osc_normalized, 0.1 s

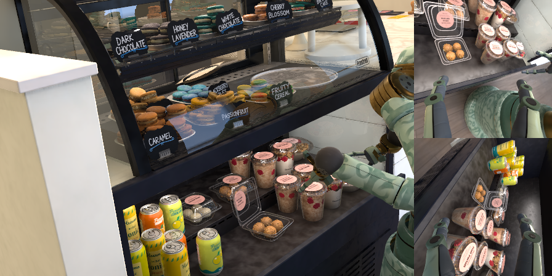R 247 69 709, 49 73 -47, 34 34 88, 83, tips 0 -50 96, 0 49 97. L 229 275 758, 59 -49 -64, -35 -87 34, 83, tips 0 50 96, 0 -49 97. Camera -503 1288 1342, 71 -62 -33, -68 -72 -10

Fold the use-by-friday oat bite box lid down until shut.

[-0.003, 0.001, -0.054, 0.000, 0.000, 0.000, -1.00, 0.000, 0.000, 0.000, 0.000, 0.000, 0.000, 0.001, -0.005, -0.047, 0.000, 0.000, 0.000, -1.00, 0.000, 0.000, 0.000, 0.000, 0.000, 0.000]
